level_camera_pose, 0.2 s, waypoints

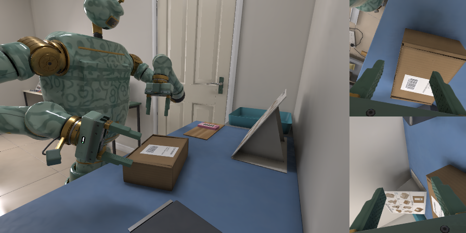R -102 181 386, 95 33 1, -33 94 10, 70. L -71 158 698, -7 95 -30, 96 -1 -27, 70. Base. Camera 328, 0 24 97, 100 -2 0
R475545347595533501467594510070 L482540425493595470596499473070 B500500500

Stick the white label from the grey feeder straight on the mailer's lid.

R474545347595533501468594510070 L482539427492595470596499473070
